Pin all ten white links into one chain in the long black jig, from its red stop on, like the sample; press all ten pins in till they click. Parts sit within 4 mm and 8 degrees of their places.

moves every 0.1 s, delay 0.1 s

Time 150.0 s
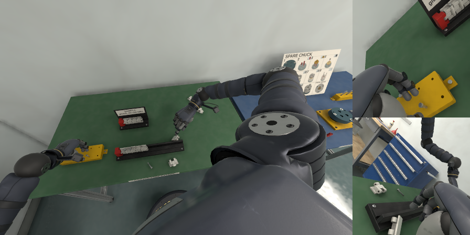C553 R507645337460586468450450429035t515513625i515581626m506544574r491540566l479539560e588569338 L394645306495600501516502401026t515474625i524433625m506433625r490459566l479461559e388599202 E461554

R498511496506494513500e499514496
R496513497503497507500e497516496
R497509498e497511498
hold
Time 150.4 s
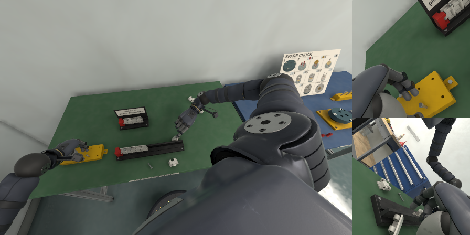C553 R506649336446579471468449420035t515513625i515581626m506544574r491540566l479539560e587574337 L394646306495600501516502401026t515474625i524433625m506433625r490459566l479461559e388599202 E461554

R500500499500500500500
hold
R499501500t500503500
R497504498t500507499i500495499m500500499r499500499l500500499
R495507496500500501500t500502500i500498500m501500500r499500500l500499500
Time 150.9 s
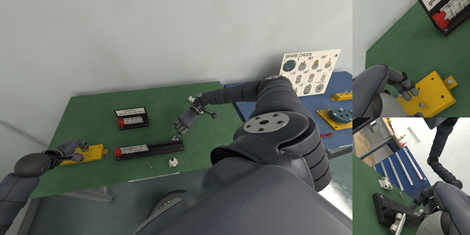C553 R506650335446579471469449420034t515513625i515581626m506544574r491540566l479539560e587575337 L394646306495600501516502401026t515474625i524433625m506433625r490459566l479461559e388599202 E461554

R494509496t500504500i500496500m500500499e497510498
R493509497t500498500i500501500m500500501e497512497
R495507497t500498500e498509497
R497505498e498506498
